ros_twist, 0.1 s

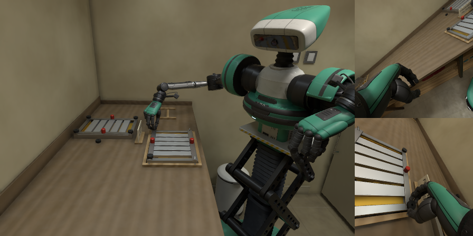R 353 -482 53, 0 0 -100, 87 49 0, 20, tips 14 28 124, 24 62 125, 6 64 126, -10 40 59, -21 40 53. L 327 310 284, -1 0 -100, -88 48 1, 16, tips 15 -31 125, 23 -61 126, 7 -62 126, -10 -40 66, -21 -39 59. Base. Camera 844 551 573, -49 -79 -38, -86 52 3

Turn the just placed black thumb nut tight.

right_twist: {linear: {x: 0.000, y: 0.000, z: 0.000}, angular: {x: 0.05, y: 0.00, z: -1.78}}
right_gripper: {position: 0.004}
right_thumb: {thumb_x: 0.000, thumb_y: 0.000, thumb_z: 0.000}
right_index: {index_x: 0.000, index_y: 0.000, index_z: 0.000}
right_middle: {middle_x: 0.000, middle_y: 0.000, middle_z: 0.000}
right_ring: {ring_x: 0.001, ring_y: 0.005, ring_z: -0.009}
right_little: {little_x: -0.002, little_y: 0.006, little_z: -0.011}
left_twist: {linear: {x: 0.000, y: 0.000, z: 0.000}, angular: {x: 0.00, y: 0.00, z: 0.00}}
left_gripper: {position: 0.016}
left_thumb: {thumb_x: 0.000, thumb_y: 0.000, thumb_z: 0.000}
left_index: {index_x: 0.000, index_y: 0.000, index_z: 0.000}
left_middle: {middle_x: 0.000, middle_y: 0.000, middle_z: 0.000}
left_ring: {ring_x: 0.000, ring_y: 0.000, ring_z: 0.000}
left_little: {little_x: 0.000, little_y: 0.000, little_z: 0.000}
cmd_vel: {linear: {x: 0.000, y: 0.000}, angular: {z: 0.00}}
